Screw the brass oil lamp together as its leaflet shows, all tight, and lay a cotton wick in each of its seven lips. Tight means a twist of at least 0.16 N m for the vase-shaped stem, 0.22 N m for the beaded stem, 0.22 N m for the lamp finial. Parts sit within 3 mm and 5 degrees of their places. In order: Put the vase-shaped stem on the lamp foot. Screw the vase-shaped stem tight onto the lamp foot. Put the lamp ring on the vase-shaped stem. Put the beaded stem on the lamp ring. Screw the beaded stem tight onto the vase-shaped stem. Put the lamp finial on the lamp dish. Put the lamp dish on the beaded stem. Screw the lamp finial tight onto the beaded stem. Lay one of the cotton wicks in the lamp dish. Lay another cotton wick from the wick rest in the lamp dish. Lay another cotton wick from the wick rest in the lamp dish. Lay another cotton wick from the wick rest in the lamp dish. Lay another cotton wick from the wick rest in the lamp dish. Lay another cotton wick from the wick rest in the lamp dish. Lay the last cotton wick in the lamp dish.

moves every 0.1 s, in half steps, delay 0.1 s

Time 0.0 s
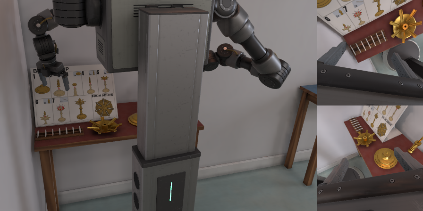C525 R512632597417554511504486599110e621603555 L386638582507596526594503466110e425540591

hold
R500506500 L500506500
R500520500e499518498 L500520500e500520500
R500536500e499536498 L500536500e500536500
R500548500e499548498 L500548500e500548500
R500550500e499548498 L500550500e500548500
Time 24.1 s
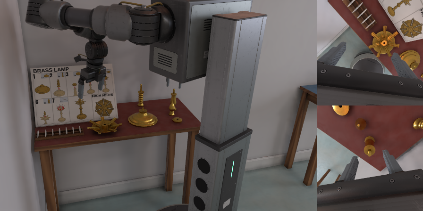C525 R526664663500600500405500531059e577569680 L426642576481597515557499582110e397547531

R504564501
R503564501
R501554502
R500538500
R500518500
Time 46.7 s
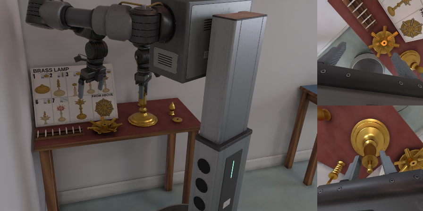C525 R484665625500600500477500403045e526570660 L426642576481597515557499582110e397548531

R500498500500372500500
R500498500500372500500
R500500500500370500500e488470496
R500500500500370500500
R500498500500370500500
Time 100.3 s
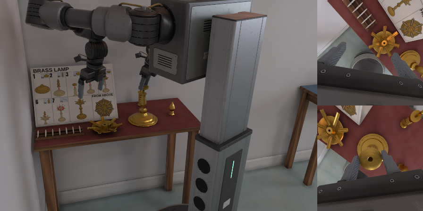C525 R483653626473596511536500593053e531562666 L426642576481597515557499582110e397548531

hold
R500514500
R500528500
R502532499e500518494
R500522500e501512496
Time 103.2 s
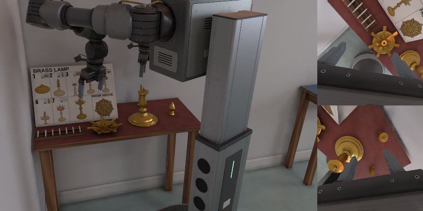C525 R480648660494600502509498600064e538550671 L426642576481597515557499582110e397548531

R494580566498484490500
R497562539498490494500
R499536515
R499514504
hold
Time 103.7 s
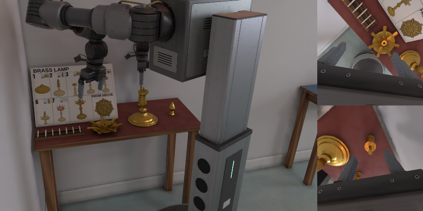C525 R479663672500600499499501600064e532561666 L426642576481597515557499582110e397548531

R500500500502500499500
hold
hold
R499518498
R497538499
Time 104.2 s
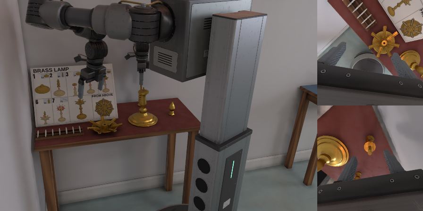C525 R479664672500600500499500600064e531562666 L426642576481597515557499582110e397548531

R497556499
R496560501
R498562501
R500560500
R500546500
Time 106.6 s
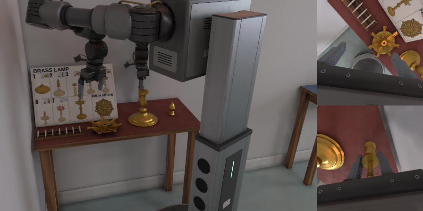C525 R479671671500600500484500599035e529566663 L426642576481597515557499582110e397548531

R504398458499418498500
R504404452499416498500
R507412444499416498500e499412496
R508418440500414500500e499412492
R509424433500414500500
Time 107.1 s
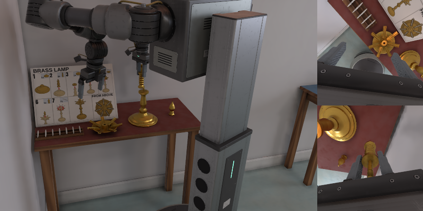C525 R480646660500600501421499561035e531539666 L426642576481597515557499582110e397548531

R510428428499414498500
R511434419499416498500
R511440413499416498500
R512450404499420498500
R513464402499426498500
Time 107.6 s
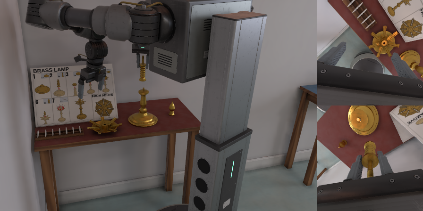C525 R482631643500600501400500500035e529526662 L426642576481597515557499582110e397548531

R511490415500442500500
R508514433498458501500
R506534464497478499500
R502538489
R502524499
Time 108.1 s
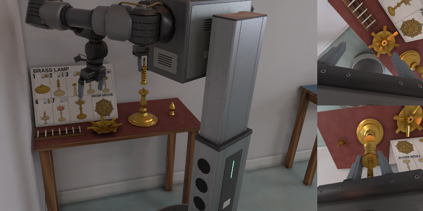C525 R484630625500600500410500457035e523523656 L426642576481597515557499582110e397548531

R500508500501500502500
hold
hold
hold
R500506500
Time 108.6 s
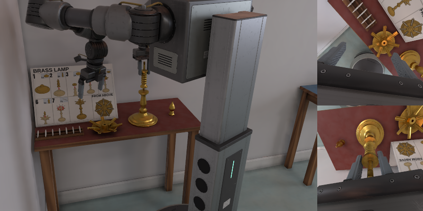C525 R484634625500600500410500456035e522526656 L426642576481597515557499582110e397548531

R500514500
R499518498
R500514500
R502508499
R502502499
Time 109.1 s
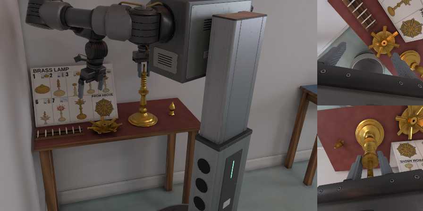C525 R484637625500600500410500456035e521529656 L426642576481597515557499582110e397548531

hold
hold
R502500499500550500500
R502500499500600500500e502514506
R502500499500628500500
R502500499500630500500
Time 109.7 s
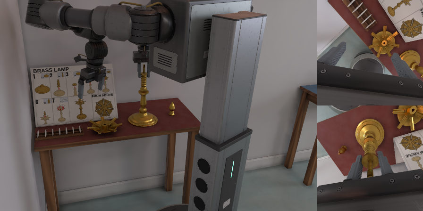C525 R484637625500600501400500497035e521531658 L426642576481597515557499582110e397548531

R502500499498630501500
R502500499498632501500e509524512
R502500499498632501500
R502500499500632500500
R502500499500632500500e505522507
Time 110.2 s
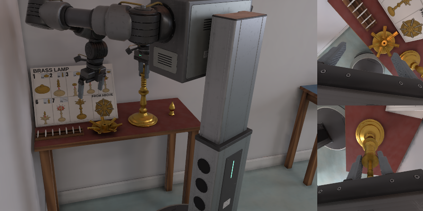C525 R484638625500600500453500588035e523537660 L426642576481597515557499582110e397548531

R503500497500630500500
R503500497500632500500
R503500497500630500500
R503500497501630502500e504520505
R503500497501630502500
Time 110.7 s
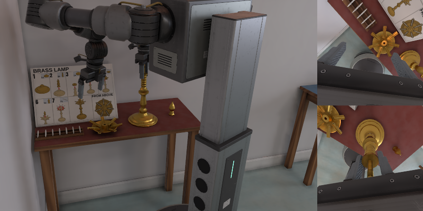C525 R484638625500600500549500587035e524542662 L426642576481597515557499582110e397548531

R503500497500630500500e497498497
R503500497498632501500e499498498
R503500497498632501500
R501500496498630501500e500498500
R501500496499630503500e500494500
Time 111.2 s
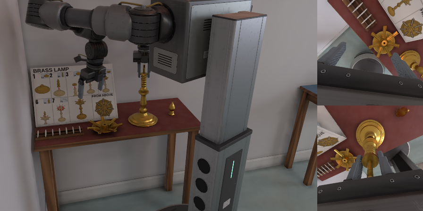C525 R484638625500600501599500483035e525544662 L426642576481597515557499582110e397548531

R501500496501632502500
R501500497501632502500e500502500
R501500497498632501500e499496498
R501500497499630503500
R501500497501620502500e504516505
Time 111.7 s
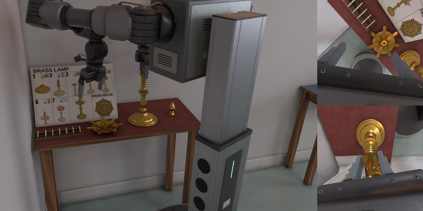C525 R484638625500600501528500404035e525543662 L426642576481597515557499582110e397548531

R501500497500582500500
hold
hold
R501500497500500500500
hold
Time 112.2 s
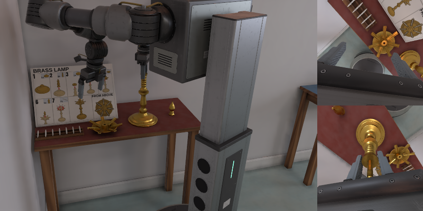C525 R484638625500600501481501402035e525545663 L426642576481597515557499582110e397548531

hold
R501502497500500500511
hold
hold
R500500500500498500500
R500500500500472500500
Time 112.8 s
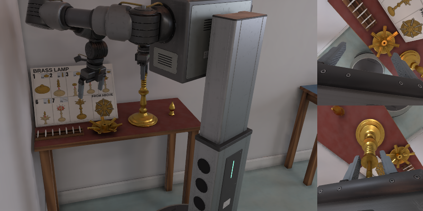C525 R484638625500600501480501402046e525545663 L426642576481597515557499582110e397548531

R500500500500426500500e497480497
R500498500500388500500
R500498500500372500500
R500500500500370500500
R501500502500368500500e495476493
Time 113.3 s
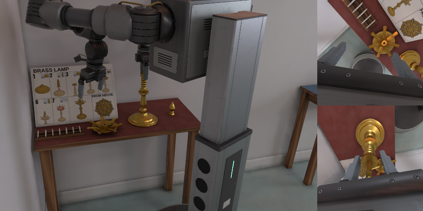C525 R484638625500600500553500415046e524541662 L426642576481597515557499582110e397548531

R501498502502368499500
R500498500502370499500
R500498500500370500500
R500500500500370500500e495478491
R500500500500370500500
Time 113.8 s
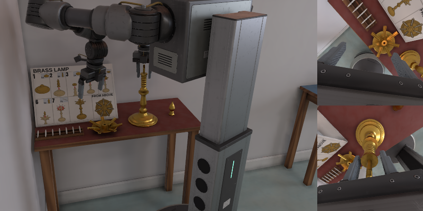C525 R484638625500600500600500500046e523537660 L426642576481597515557499582110e397548531

R500500500500368500500
R500498500500370500500e493474488
R501498502500370500500
R500498500500370500500
R502500499500368500500
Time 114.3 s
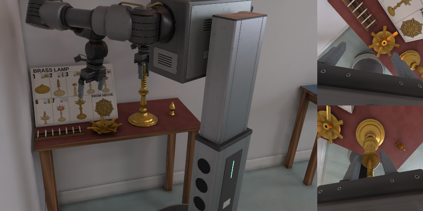C525 R484638625500600500545500590046e521531657 L426642576481597515557499582110e397548531

R502500499500368500500e489474483
R500500500500370500500e494480489
R500498500500370500500e499494498
R500500500500370500500
R501500502500370500500e501502502
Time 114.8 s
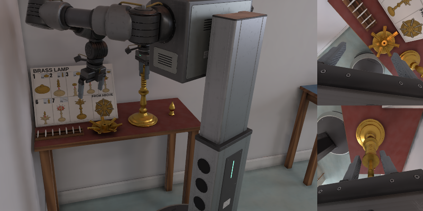C525 R484638625500600500438500579046e520527655 L426642576481597515557499582110e397548531

R501500502500368500500
R501500502500370500500
R500498500500370500500
R499498498500396500500
R502498499500442500500
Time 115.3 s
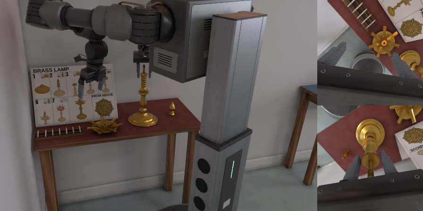C525 R484638625500600500402500480046e519525653 L426642576481597515557499582110e397548531

R502500499
hold
hold
R500500500500500500460
R500500500500500500460
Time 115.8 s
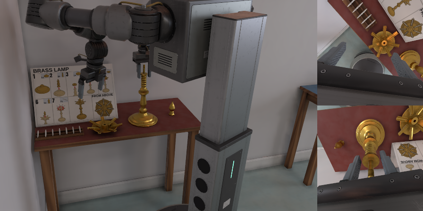C525 R484638625500600500410500456046e519524653 L426642576481597515557499582110e397548531

R500500500500500500460
R502500499500500500465
R503500501500508500500
R502500499500550500500
R502500499500596500500
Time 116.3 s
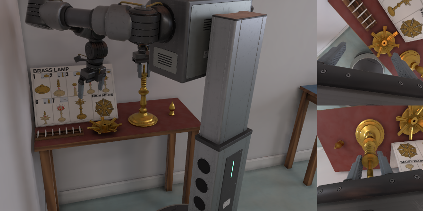C525 R484638625500600500410500457035e519524653 L426642576481597515557499582110e397548531

R502500499500624500500
R503500501500630500500
R502500499500632500500e507522512
R502500499500632500500
R502500499500632500500
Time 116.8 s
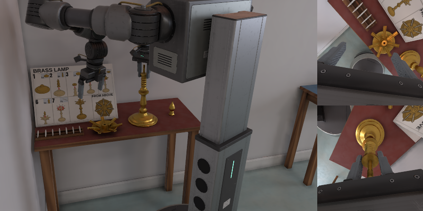C525 R484638625500600500413500550035e520529656 L426642576481597515557499582110e397548531

R502500499500630500500
R502500499500632500500e509520514
R502500499500632500500
R502500499500632500500
R502500499501632502500e509522512
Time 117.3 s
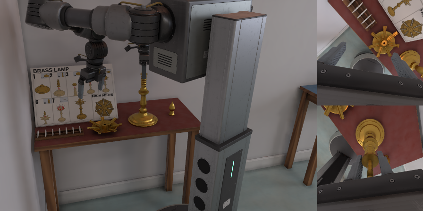C525 R484638625501600500506500600035e522535659 L426642576481597515557499582110e397548531

R502500499501630502500
R502500499500632500500
R502500499500632500500e508522510
R502500499500632500500
R502500499500630500500
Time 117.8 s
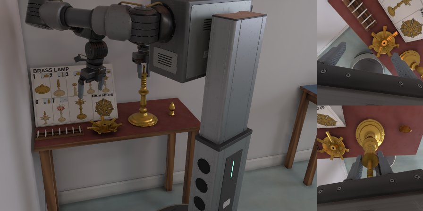C525 R484638625500600500593500538035e524540661 L426642576481597515557499582110e397548531

R502500499500630500500e504520505
R502500499500630500500e500500500
R502500499501632502500e500492500
R502500499501632502500
R502500499500630500500e500500500
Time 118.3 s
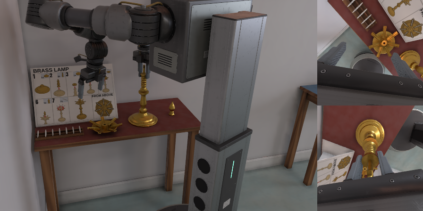C525 R484638625500600500574500433035e524543662 L426642576481597515557499582110e397548531

R502500499500630500500e500496500
R502500499500622500500
R502500499500580500500
R502500499500536500500
hold
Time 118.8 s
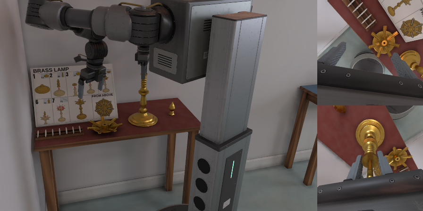C525 R484638625500600500482500402035e525544663 L426642576481597515557499582110e397548531

hold
hold
R502500499500498500511
hold
hold
R500500500
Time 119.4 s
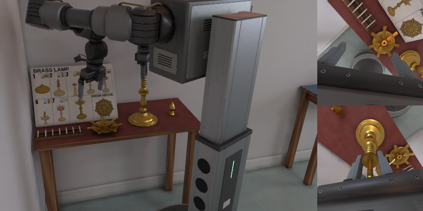C525 R484638625501600500481500402044e525545663 L426642576481597515557499582110e397548531

hold
hold
R500500500500474500500e497488497
R500500500500426500500
R500498500501388502500
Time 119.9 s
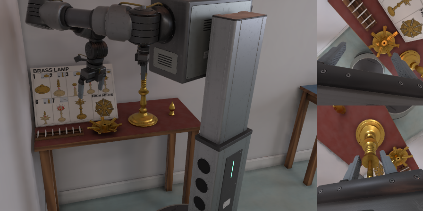C525 R484638625500600500501500400046e524543662 L426642576481597515557499582110e397548531

R502500499500372500500e496478495
R502500499500370500500
R500500500500368500500
R500500500500368500500e495474493
R500498500500370500500
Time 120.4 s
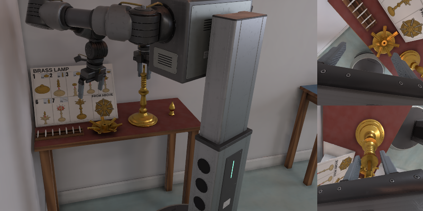C525 R484638625500600500590500457046e523538661 L426642576481597515557499582110e397548531

R500498500500370500500
R500500500500370500500
R500500500500372500500e491476488
R502500499500370500500
R500498500500368500500
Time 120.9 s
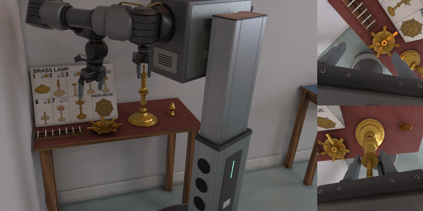C525 R484638625500600500579500562046e521532658 L426642576481597515557499582110e397548531

R500500500500368500500e493476488
R500500500500370500500
R502500499500370500500
R500498500500370500500e499492496
R500498500500368500500
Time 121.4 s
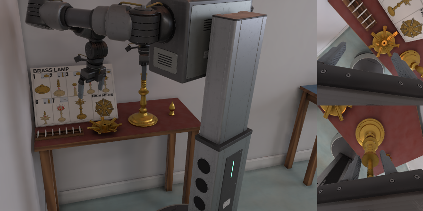C525 R484638625501600500490500600046e520528655 L426642576481597515557499582110e397548531

R500500500500368500500
R500500500500368500500e501500502
R500500500500370500500
R500500500500372500500e504500505
R501500502500370500500e503500503
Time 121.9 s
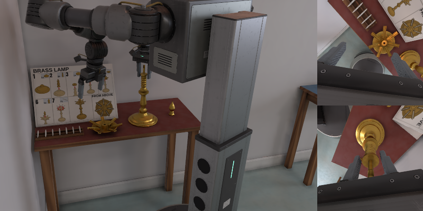C525 R484638625500600500406500535046e519527655 L426642576481597515557499582110e397548531

R502500499499368498500
R502500499499394498500
R500500500500442500500
hold
hold
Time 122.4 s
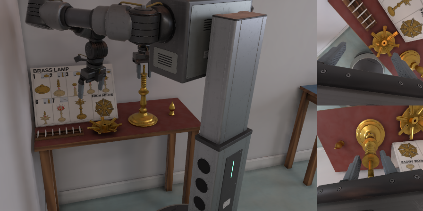C525 R484638625500600500410500456046e519526654 L426642576481597515557499582110e397548531

hold
R500500500500500500460
R500500500500500500460
R500500500500500500460
R502500499500500500464
hold
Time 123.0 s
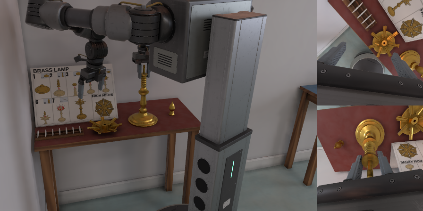C525 R484638625500600500410500456035e519526654 L426642576481597515557499582110e397548531

hold
R502500499500528500500
R502500499500574500500
R502500499500612500500
R502500499500624500500
R502500499500628500500
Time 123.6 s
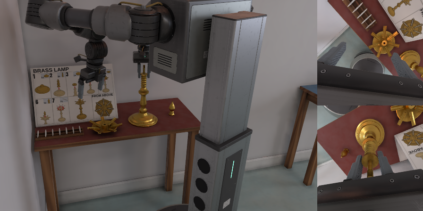C525 R484638625500600500400500496035e520528655 L426642576481597515557499582110e397548531

R502500499500628500500e506520511
R502500499498628501500
R502500499498628501500
R502500499500630500500
R502500499500630500500e505518509
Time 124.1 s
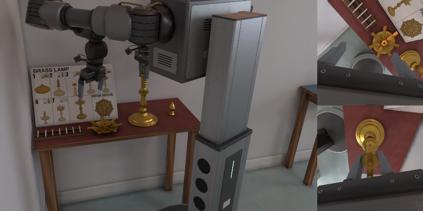C525 R484638625500600500460500592035e522535659 L426642576481597515557499582110e397548531

R502500499500628500500
R502500499500628500500
R502500499500628500500
R502500499500630500500e504520505
R502500499500628500500
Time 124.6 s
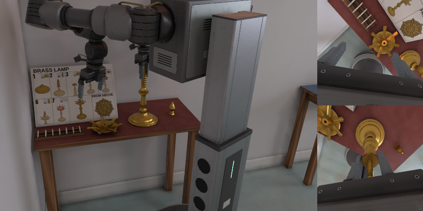C525 R484638625500600500564500577035e524540661 L426642576481597515557499582110e397548531

R502500499500628500500
R502500499500628500500
R502500499500628500500e504516505
R502500499500628500500e497494497
R502500499500630500500
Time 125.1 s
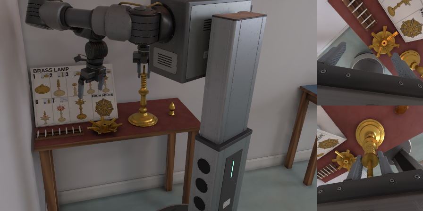C525 R484638625500600500599500489035e525544663 L426642576481597515557499582110e397548531

R502500499500628500500e503506503
R502500499500628500500e499494498
R502500499500630500500
R502500499500628500500e500502500
R502500499500602500500
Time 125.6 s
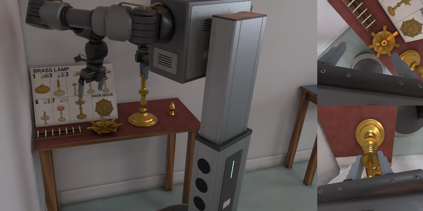C525 R484638625500600500535500406035e525544662 L426642576481597515557499582110e397548531

R502500499500556500500
hold
hold
hold
R502500499500500500510
hold
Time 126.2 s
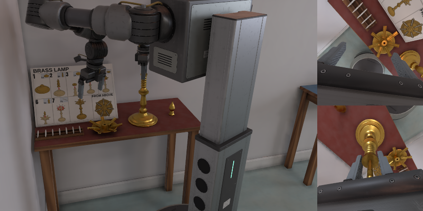C525 R484638625500600500489500401035e525545663 L426642576481597515557499582110e397548531

hold
hold
hold
hold
R498498501500474500500
R500498500500428500500
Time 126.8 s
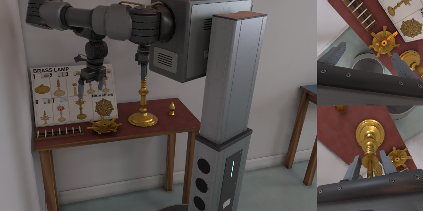C525 R485639625500600500489500401045e525545663 L426642576481597515557499582110e397548531

R500500500500390500500
R500500500500374500500e493478492
R500500500501372502500
R500498500500372500500
R500498500500374500500e495474493
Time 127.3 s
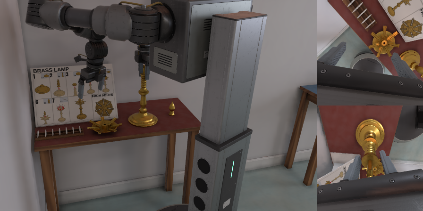C525 R484639625500600500575500434045e524540661 L426642576481597515557499582110e397548531

R500500500500372500500
R502500499500372500500
R501500497500372500500
R500500500500372500500e491476488
R500498500500374500500
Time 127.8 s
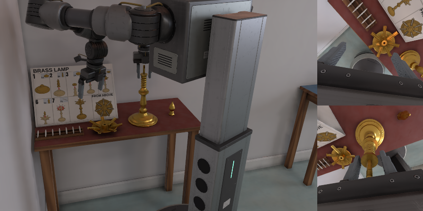C525 R484639625500600500593500537045e522535659 L426642576481597515557499582110e397548531

R501498502500374500500
R500500500500374500500e494478489
R500500500500372500500
R500500500500372500500
R500498500500374500500e493476488
